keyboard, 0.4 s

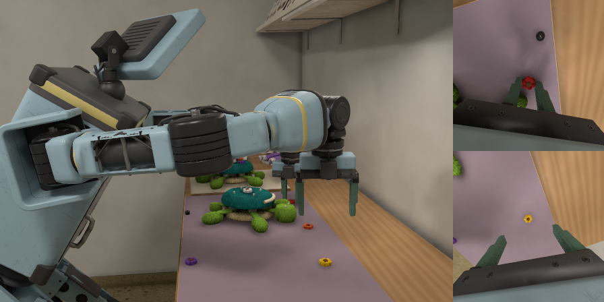R 205 302 854, 1 100 -1, 99 -1 -14, 96. L 191 410 1263, 0 100 -1, 92 0 -38, 29. Base. Camera 440, -1 19 98, 100 3 0

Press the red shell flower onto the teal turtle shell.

L> a9 r69 s7 e5 x29
